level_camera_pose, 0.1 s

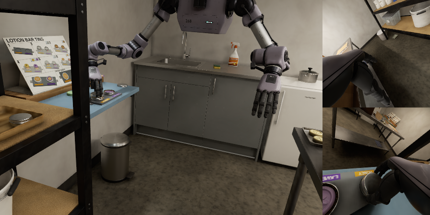R -320 377 1248, 0 100 0, 44 0 -90, 64, tips 15 8 124, 24 87 126, 5 87 125, -12 43 56, -28 40 51. L 398 286 871, 0 100 0, 48 0 88, 96, tips 15 12 123, 26 -105 124, 5 -106 125, -16 -106 122, -40 -102 103. Base. Camera 424, 2 33 94, 100 -7 0
R420594562500600500544500410064t500500500i500500500m500500500r500500500l500500500 L600572468500600500548500588096t500500500i500500500m500500500r500500500l500500500 B500500500

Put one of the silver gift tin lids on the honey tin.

R419596562500600500544500410050t501519499i499490500m500490499r500499500l500499500 L599572468
